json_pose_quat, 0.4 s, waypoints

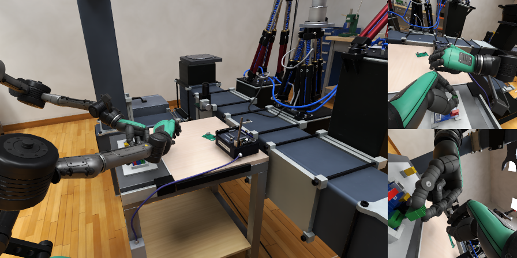R 632 97 814, 53 51 -68, -3 81 58, 3, tips 15 38 124, 21 56 125, 4 56 125, -12 56 122, -28 59 110. L 522 52 809, 3 -74 -67, -100 -7 3, 0, tips 15 -35 124, 16 -56 125, 7 -45 63, -10 -43 56, -22 -42 51. Base. Camera 467 -696 1221, 27 87 -42, 95 -31 -3
{"right": {"position": [0.632, 0.097, 0.814], "rotation": [0.267, 0.069, 0.914, 0.297], "gripper": 0.003, "thumb": [0.015, 0.038, 0.124], "index": [0.021, 0.056, 0.125], "middle": [0.004, 0.056, 0.125], "ring": [-0.012, 0.056, 0.122], "little": [-0.028, 0.059, 0.110]}, "left": {"position": [0.522, 0.052, 0.809], "rotation": [0.287, 0.675, -0.617, 0.286], "gripper": 0.000, "thumb": [0.015, -0.035, 0.124], "index": [0.016, -0.056, 0.125], "middle": [0.007, -0.045, 0.063], "ring": [-0.010, -0.043, 0.056], "little": [-0.022, -0.042, 0.051]}, "base": [0.000, 0.000, 0.000]}

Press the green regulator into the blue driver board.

{"right": {"position": [0.632, 0.098, 0.814], "thumb": [0.015, 0.037, 0.124], "index": [0.021, 0.056, 0.126], "middle": [0.004, 0.055, 0.125], "ring": [-0.012, 0.057, 0.122]}, "left": {"position": [0.519, 0.052, 0.808], "thumb": [0.016, -0.046, 0.121], "index": [0.017, -0.046, 0.122], "ring": [-0.011, -0.043, 0.055], "little": [-0.021, -0.041, 0.051]}}
